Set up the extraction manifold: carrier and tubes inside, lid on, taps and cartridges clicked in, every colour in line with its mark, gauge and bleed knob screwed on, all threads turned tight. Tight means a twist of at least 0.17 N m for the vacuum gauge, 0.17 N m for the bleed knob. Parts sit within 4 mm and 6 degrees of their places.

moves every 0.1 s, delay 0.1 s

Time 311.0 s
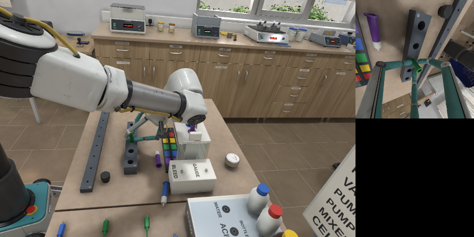C534 R470619386447581523419443514022t500483697i516507699m484508698e440530319

Rt500495502i503503501m497503501
hold
R499497501500499498500i501502500
R500492500501497495500t500499500
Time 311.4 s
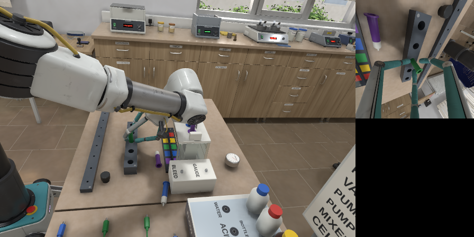C534 R470619387447582523419443513030t500479699i519511700m481510699e440529319

R500488500501492489500t500499500
R497486501501484480500
R493486504500477473500
R490487505499473469500
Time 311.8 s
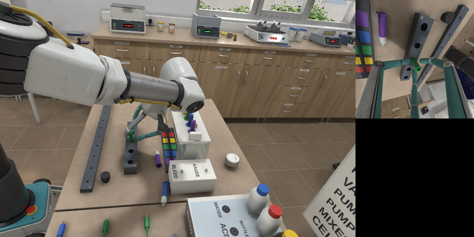C534 R470616386460590516408460500031t500478699i519511699m481510699e440524312

R490487506498471469500
R491488505496472472500
R492490504495476477500
R493493503495482482500
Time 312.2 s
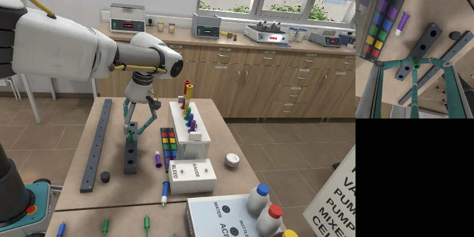C534 R469613387489599504405491471031t500478699i519511699m481510699e441516307

R495494503496487488500
R497496502498492493500
hold
R498499500
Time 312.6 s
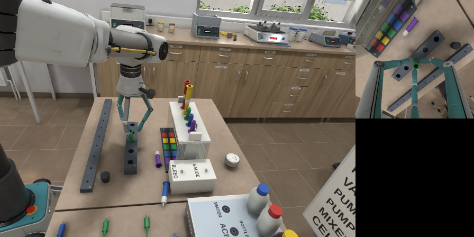C534 R469612387500600500408500460031t500478699i519511699m481510699e441514306

R498499500
hold
hold
R497504501
R496508502
